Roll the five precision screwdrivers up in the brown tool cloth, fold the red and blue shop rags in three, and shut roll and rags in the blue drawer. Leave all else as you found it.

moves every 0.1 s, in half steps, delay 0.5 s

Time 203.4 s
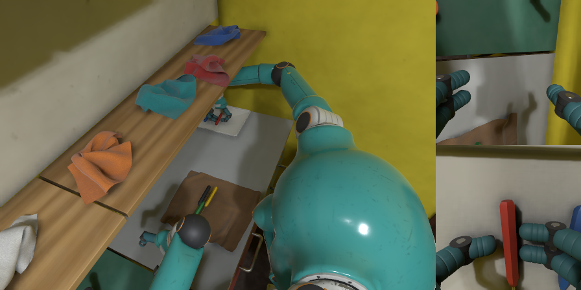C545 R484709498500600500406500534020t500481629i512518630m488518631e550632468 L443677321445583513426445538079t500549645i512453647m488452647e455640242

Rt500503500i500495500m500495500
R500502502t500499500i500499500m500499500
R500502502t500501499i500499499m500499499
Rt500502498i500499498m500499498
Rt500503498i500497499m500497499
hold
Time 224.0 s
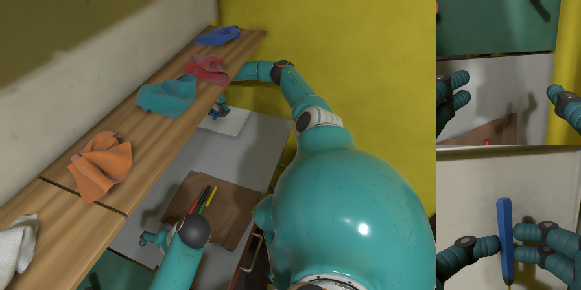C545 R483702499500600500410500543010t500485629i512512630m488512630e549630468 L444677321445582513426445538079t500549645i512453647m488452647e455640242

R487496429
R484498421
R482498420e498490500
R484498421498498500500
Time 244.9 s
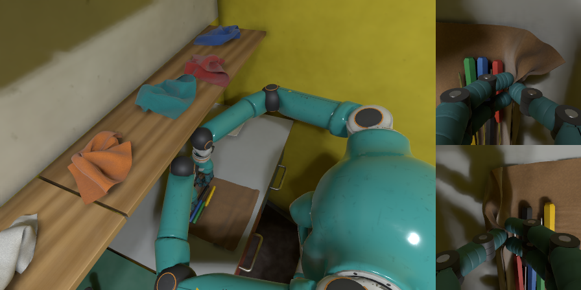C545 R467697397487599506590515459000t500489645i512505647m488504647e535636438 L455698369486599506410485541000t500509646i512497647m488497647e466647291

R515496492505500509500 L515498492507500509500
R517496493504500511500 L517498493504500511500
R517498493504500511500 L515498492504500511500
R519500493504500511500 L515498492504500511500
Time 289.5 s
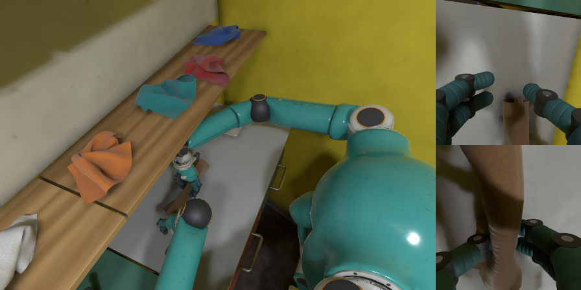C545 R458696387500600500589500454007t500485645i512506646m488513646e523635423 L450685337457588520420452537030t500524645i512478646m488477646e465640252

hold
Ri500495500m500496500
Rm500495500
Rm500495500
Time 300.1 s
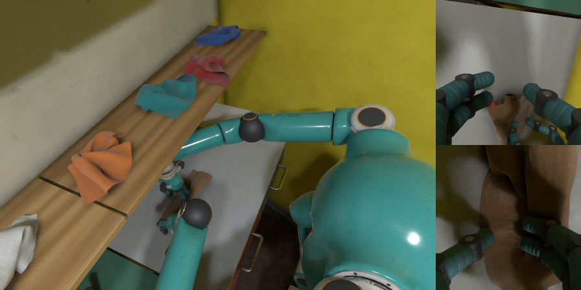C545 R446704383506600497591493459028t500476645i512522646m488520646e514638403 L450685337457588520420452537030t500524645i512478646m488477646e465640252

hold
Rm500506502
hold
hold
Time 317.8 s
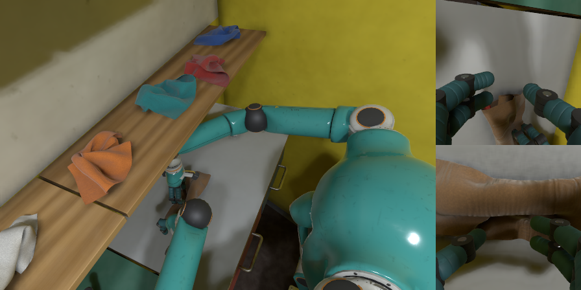C545 R449698386500600500482500402045t500468645i512530647m488530647e519638414 L450685337457588520420452537030t500524645i512478646m488477646e465640252

hold
hold
hold
hold
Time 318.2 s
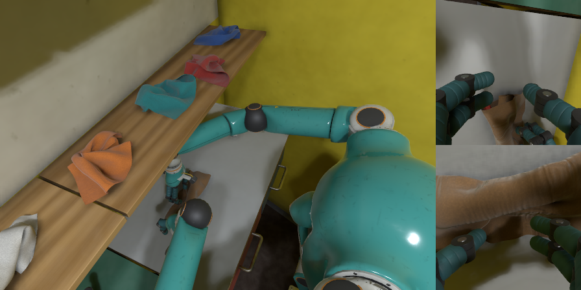C545 R449699386500600500461500408045t500468645i512530647m488530647e518638414 L450685337457588520420452537030t500524645i512478646m488477646e465640252

R498504500500496500500
R496508499500492500500
R496512497500486498500
R494514497502482498500
R494514497502482500500
R494514499502484500500
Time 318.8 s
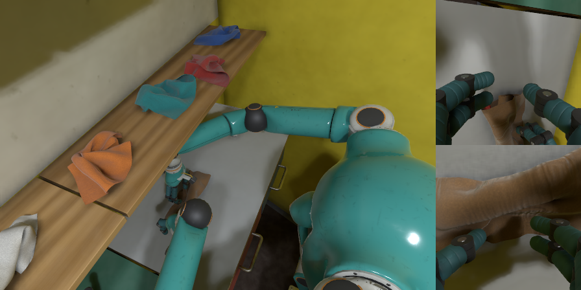C545 R449699387500600500459500409045t500468645i512530647m488530647e519638414 L450685337457588520420452537030t500524645i512478646m488477646e465640252

R496518501502488498500
R498518500
hold
R500504500
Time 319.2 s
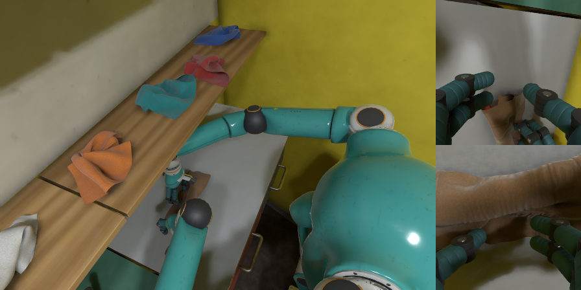C545 R448701386501600501467501405045t500468645i512530647m488530647e518639412 L450685337457588520420452537030t500524645i512478646m488477646e465640252

Ri500501500
hold
hold
R500502500
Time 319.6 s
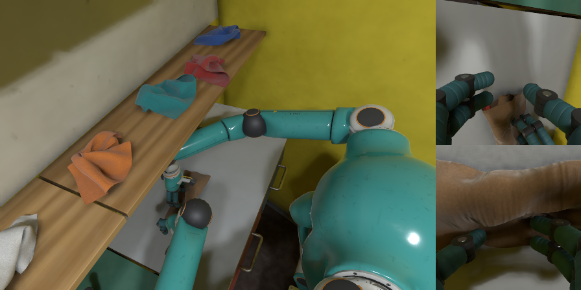C545 R447705386501600502476503403045t500468645i512530647m488530647e517640410 L450685337457588520420452537030t500524645i512478646m488477646e465640252

R500504500i500501500
hold
R500504500m500501500
R500504500500500500500
hold
Rm500501500
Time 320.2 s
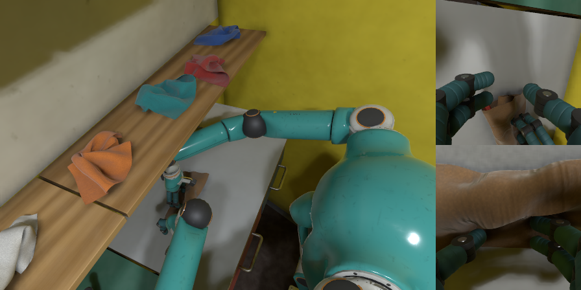C545 R447705386501600502475502403045t500468645i512530647m488530647e517640410 L450685337457588520420452537030t500524645i512478646m488477646e465640252

Ri500502500
hold
hold
hold
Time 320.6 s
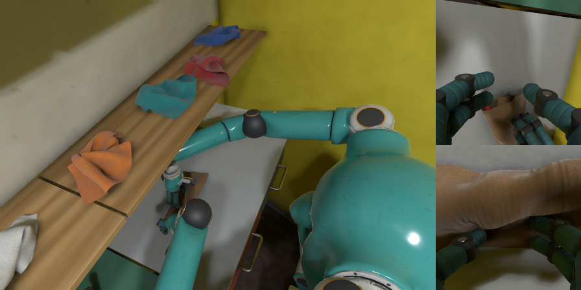C545 R447705386501600502476502403045t500468645i512530646m488530647e517640410 L450685337457588520420452537030t500524645i512478646m488477646e465640252

hold
Ri500501501
Rt500500501
hold
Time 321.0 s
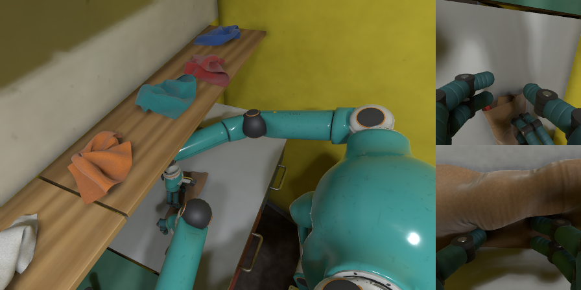C545 R447705386501600502475502403045t500468645i512530646m488530646e517640410 L450685337457588520420452537030t500524645i512478646m488477646e465640252

hold
hold
hold
hold
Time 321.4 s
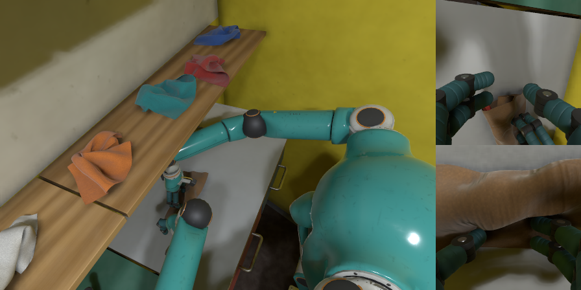C545 R447705386501600502475502403045t500468645i512531646m488530646e517640410 L450685337457588520420452537030t500524645i512478646m488477646e465640252

hold
Rt500499499
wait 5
Ri500501500m500499500
Rt500504500i500495500m500495500
hold
Rt500504500i500495500
Rt500504500i500495500m500496500
Rt500504500i500495500m500496500
Rt500504500i500495500m500496500
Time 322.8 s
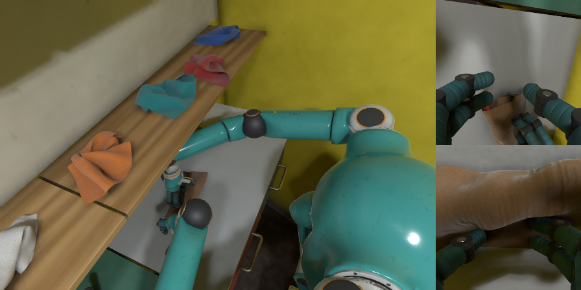C545 R447705386501600502476502403045t500468645i512530647m488530646e517640410 L450685337457588520420452537030t500524645i512478646m488477646e465640252

Rt500504500i500495500m500496500
Rt500504500i500495500m500496500
Rt500504500i500496500m500496500
Rt500504500i500496500m500496500
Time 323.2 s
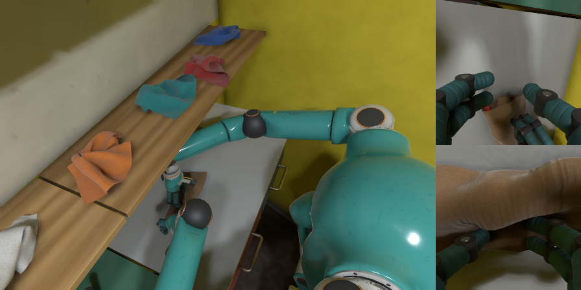C545 R447705386501600502475502403036t500472645i512525646m488526646e517640410 L450685337457588520420452537030t500524645i512478646m488477646e465640252

Rt500504500i500496500m500496500
Rt500504500i500496500m500496500
Rt500504500i500496500m500496500
Rt500504500i500495500m500496500
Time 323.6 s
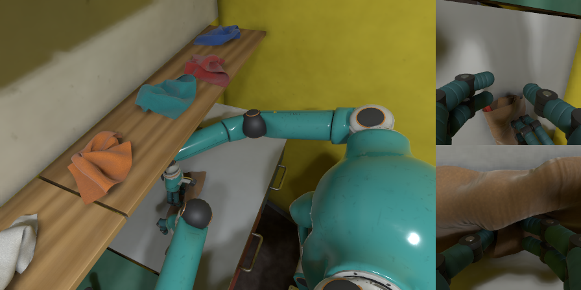C545 R447705386501600502475502403026t500477645i512520646m488521646e517640410 L450685337457588520420452537030t500524645i512478646m488477646e465640252

Rt500504500m500496500
Rt500504500i500495500m500496500
Rt500504500i500495500m500496500
Rt500504500i500495500m500496500
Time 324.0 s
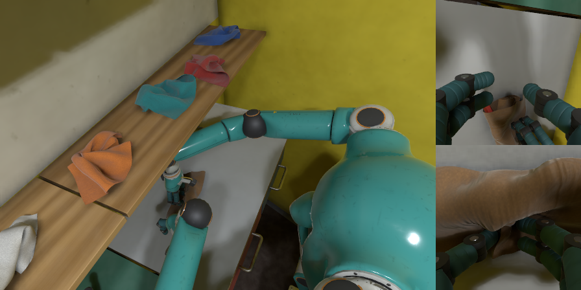C545 R447705386501600502475502403018t500481645i512516646m488516646e517640410 L450685337457588520420452537030t500524645i512478646m488477646e465640252

R500504500t500504500i500495500m500496500
Rt500504500i500495500m500496500
Rt500504501i500495500m500496501
Rt500504500i500494499m500496500
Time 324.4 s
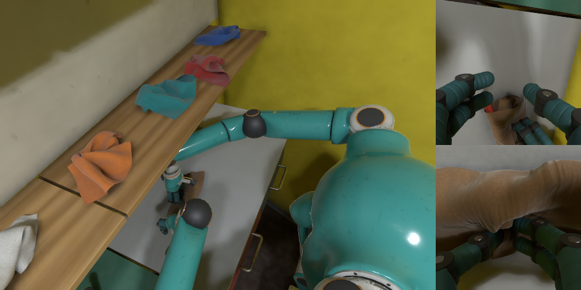C545 R447705386501600502475502403009t500486645i512511647m488512646e517640410 L450685337457588520420452537030t500524645i512478646m488477646e465640252

Rt500499500i500495500m500494500
Rt500502499i500498499m500498499
Rt500506498i500495498m500496498
Rt500509497i500494497m500495497
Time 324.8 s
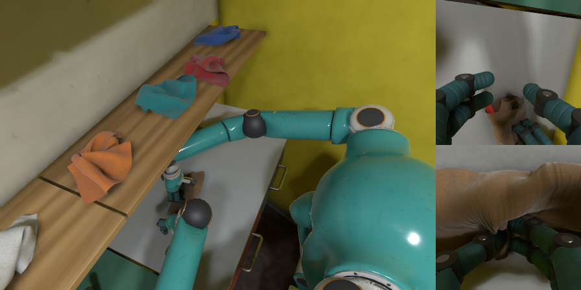C545 R447705386501600502475502403000t500490645i512506647m488508646e517640410 L450685337457588520420452537030t500524645i512478646m488477646e465640252

hold
hold
R498506500
hold
hold
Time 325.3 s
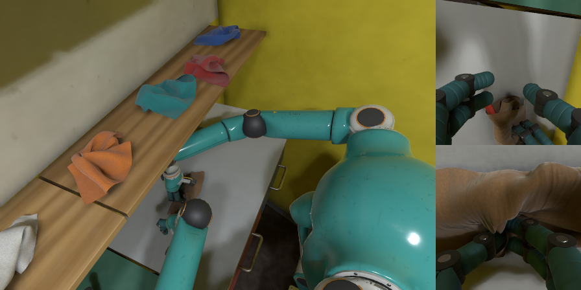C545 R447705386501600502475502403000t500490646i512504647m488505647e517640410 L450685337457588520420452537030t500524645i512478646m488477646e465640252

hold
hold
hold
hold
R498506502
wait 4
R500494500500500502500
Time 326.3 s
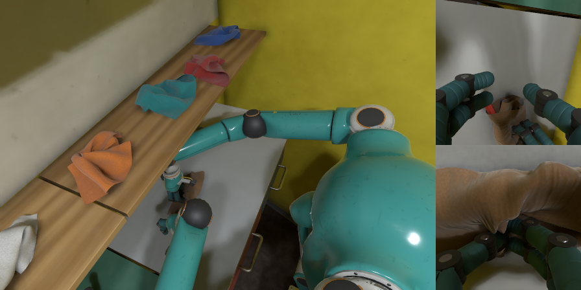C545 R447705386501600502475502403000t500491646i512504647m488505647e517640410 L450685337457588520420452537030t500524645i512478646m488477646e465640252

R504482499499500506500
R509468497500502510500
R517460495502502512500
R530464491506506515500
R541474486507510517500
R547482483505512517500
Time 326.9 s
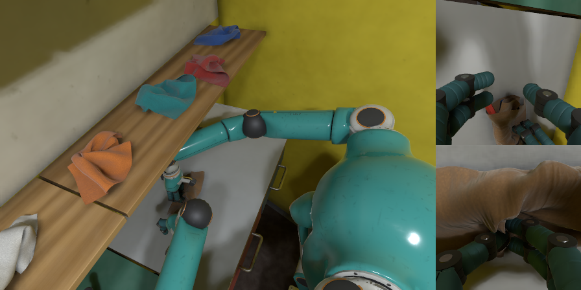C545 R447705386501600502476502403000t500491646i512504647m488505647e517640410 L450685337457588520420452537030t500524645i512478646m488477646e465640252

R547486483504510515500e524494538
R548486481504508511500
R546488481503506509500
R535492485501506504500
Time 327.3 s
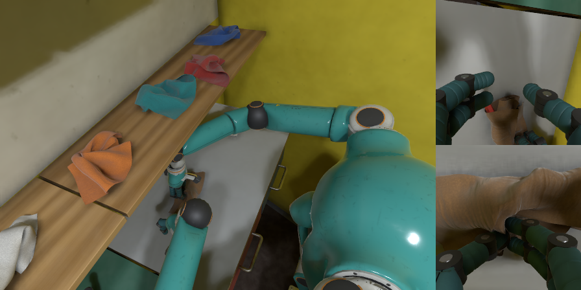C545 R450697385491600504473502404000t500491646i512504647m488505647e521638419 L450685337457588520420452537030t500524645i512478646m488477646e465640252

R524494492500504502500
R513498494
hold
hold
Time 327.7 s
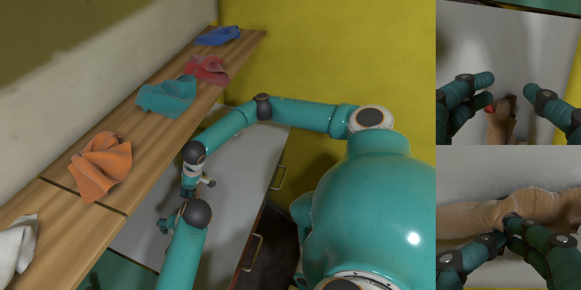C545 R460694382480598509466502406000t500491646i512504647m488505647e526637428 L450685337457588520420452537030t500524645i512478646m488477646e465640252

hold
hold
hold
hold
